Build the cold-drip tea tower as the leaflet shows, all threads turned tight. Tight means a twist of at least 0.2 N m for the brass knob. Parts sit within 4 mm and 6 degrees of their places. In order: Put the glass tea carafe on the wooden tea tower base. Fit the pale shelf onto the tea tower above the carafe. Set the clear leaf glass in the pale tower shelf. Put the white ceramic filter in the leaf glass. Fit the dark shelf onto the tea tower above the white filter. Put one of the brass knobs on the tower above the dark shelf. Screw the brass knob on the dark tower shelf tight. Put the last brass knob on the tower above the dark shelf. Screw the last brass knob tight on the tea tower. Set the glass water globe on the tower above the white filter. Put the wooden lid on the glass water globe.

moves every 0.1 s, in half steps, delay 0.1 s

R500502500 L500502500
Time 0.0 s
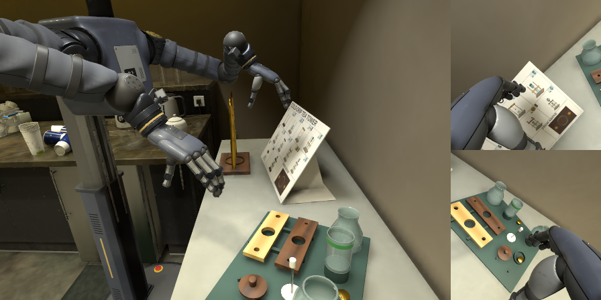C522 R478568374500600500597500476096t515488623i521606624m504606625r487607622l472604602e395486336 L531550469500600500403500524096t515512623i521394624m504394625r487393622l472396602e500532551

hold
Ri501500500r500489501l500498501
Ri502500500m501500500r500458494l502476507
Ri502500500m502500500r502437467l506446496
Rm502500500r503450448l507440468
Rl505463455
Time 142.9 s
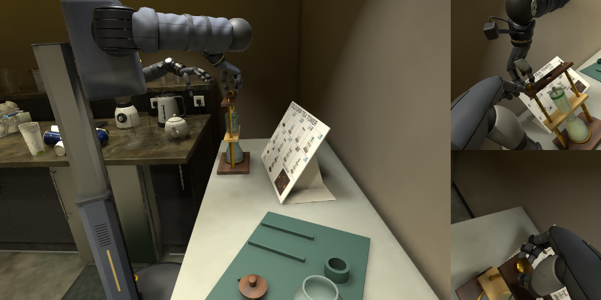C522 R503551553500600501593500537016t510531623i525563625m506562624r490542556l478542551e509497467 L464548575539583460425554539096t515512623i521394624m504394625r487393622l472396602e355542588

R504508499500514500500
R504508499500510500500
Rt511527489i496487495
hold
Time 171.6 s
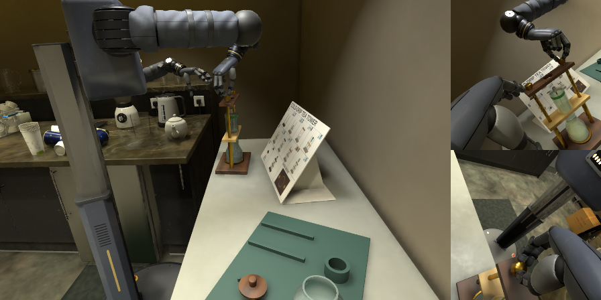C522 R497547515502600501416503446011t513533624i523558624m506560624r490543556l478541551e514493454 L464548575539583460425554539096t515512623i521394624m504394625r487393622l472396602e355542588

R498514501500578500500e512508445
R501514502500596503500e514504430
R501514502500600503500
R501514502498600501500
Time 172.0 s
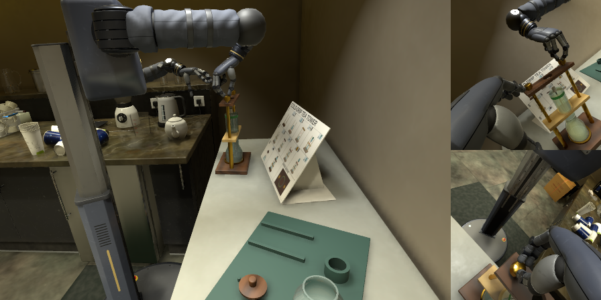C522 R497547515504600499400504491009t513534623i523557623m506559624r490543556l478541551e516493444 L464548575539583460425554539096t515512623i521394624m504394625r487393622l472396602e355543588

R503514500498600501500e503500416
R503514500500602500500e499486422
R503512500500600500500e497474428
R503512500501592502500e494472441
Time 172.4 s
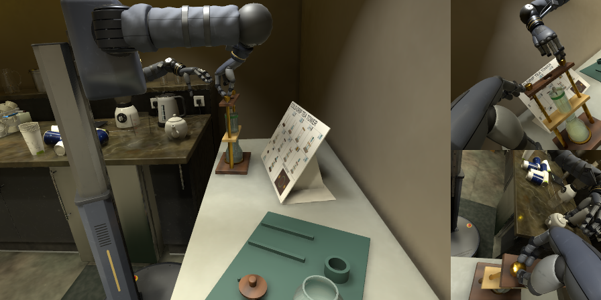C522 R497547515502600496421504561009t513534623i523557623m506560624r490543556l478541551e517492427 L464548575539583460425554539096t515512623i521394624m504394625r487393622l472396602e355542588

R503512500501584502500e493458459
R503512500501578502500e493450475
R503512500501572502500e493454485
R506512501501568502500e494462499
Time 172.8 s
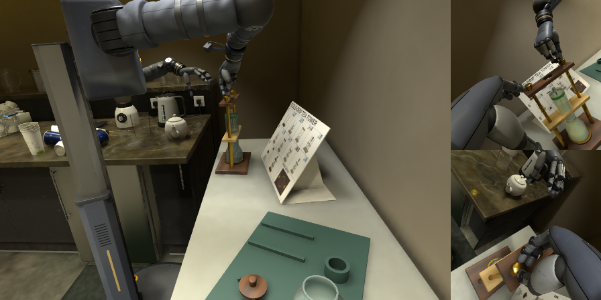C522 R497547516499600496473504596009t513534623i523557623m506560624r490543556l478541551e516482418 L464548574539583460425554539096t515512623i521394624m504394625r487393622l472396602e355542588

R506512501498570501500e498472507
R504512499498574501500
R506512498500578500500
R505512496500586500500
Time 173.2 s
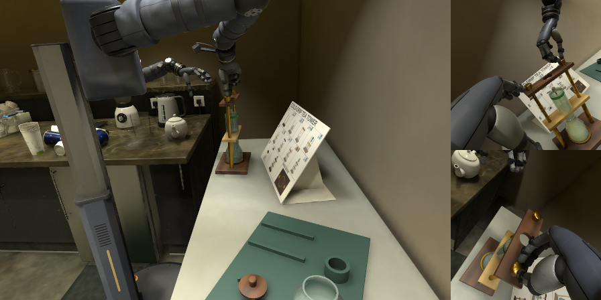C522 R498547515497600497524504597009t513534623i523557623m506560624r490543556l478541551e515476419 L464548575539583460425554539096t515512623i521394624m504394625r487393622l472396602e355542588

R503512495500594500500e507514558
R503514495500600500500e505508580
R502514496498602501500e502508590
R501514494498600501500e496514595
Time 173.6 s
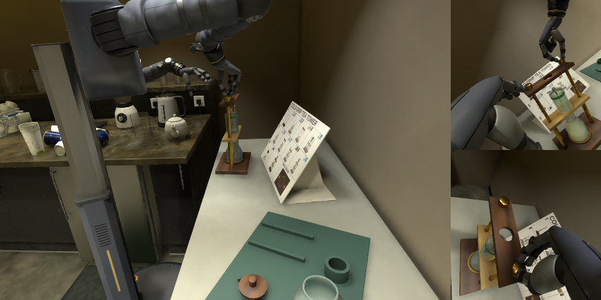C522 R498547515496600500580503560009t514535623i523558624m506560624r490543556l478541551e517479429 L464548575539583460425554539096t515512623i521394624m504394625r487393622l472396602e355542588

R501514494497600500500e493522592
R498514494497600500500e486506592
R498514494498600501500e480492584
R499514496498600501500e477480574
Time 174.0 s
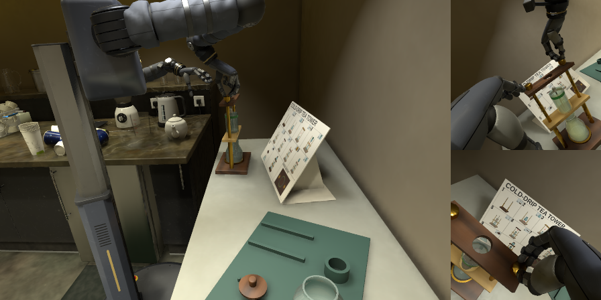C522 R498547514497600503599503491009t514535623i523558624m506560624r490543556l478541551e515480448 L464548575539583460425554539096t515512623i521394624m504394625r487393622l472396602e355542588

R498514497497596502500e472464568
R498514497498564501500t503511496i499499499m500497498r500499502l500500501e479470544
R500512497498526501500t502499499i500506501m500504500r500498506l501497503e492490516
Rt501490501i501511502m501509501r500498505l501497506e500504503
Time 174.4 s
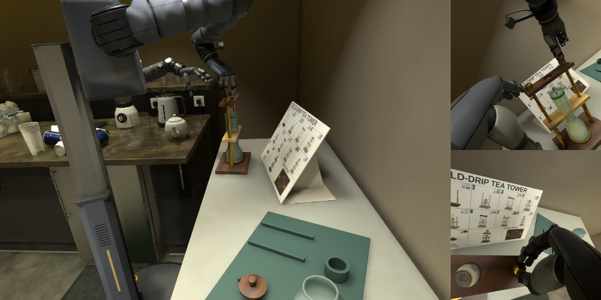C522 R498547514499600504575503434009t514535623i523558623m506560624r490543556l478541551e510474461 L464548575539583460425554539096t515512623i521394624m504394625r487393622l472396602e355542588

Rt501488502i501512503m501510502r500498507l501499506
Rt501487502i501513503r500499505l500500505
Rt500487502i500504500m500502500r500499503
R497510502500494500500t500487502i500500499r500500502
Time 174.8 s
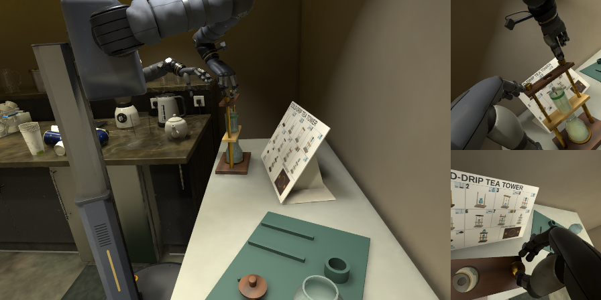C522 R498547513499600504573504432024t515531623i524570626m507570626r490540564l479539558e510474461 L464548574539583460425554539096t515512623i521394624m504394625r487393622l472396602e355542588

R498512504500458500500t500486503
R498512504500418500500t499485503i500499500e507478467
R495512504497396500500t499485503e508474455
R496514501497390500500t498484502e513480436
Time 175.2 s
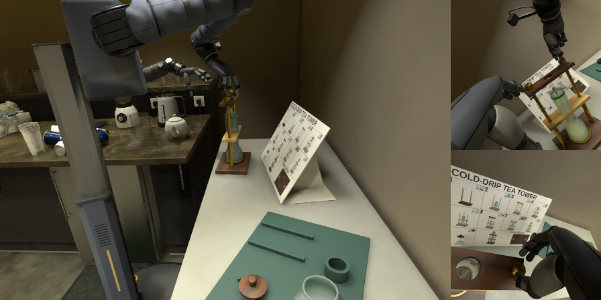C522 R499547514498600504590504456026t517529623i524570625m507570625r490540566l479539559e511471457 L464548575539583460425554539096t515512623i521394624m504394625r487393622l472396602e355542588

R494516499499388498500t497484502e513486423
R494518499499388498500t497483502e514492410
R493520498497390500500t496483502e510498409
R492520493499390498500t496482502e504500408
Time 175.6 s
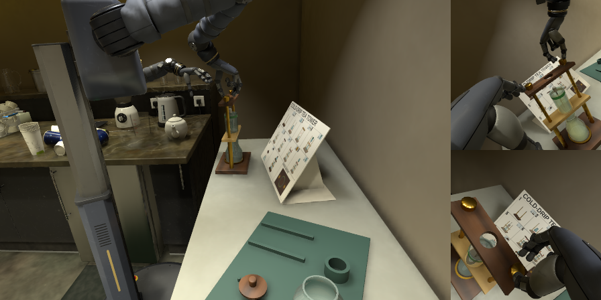C522 R499547515497600501594502535027t517527624i524570625m507570625r490540566l479539559e513466441 L464548575539583460425554539096t515512623i521394624m504394625r487393622l472396602e355542588

R492520493499394498500t497482502e499498422
R499504498502400499500t500505499e492480438
R500502500503418500500t501512499
R501500504504440499500t502512499e485460494
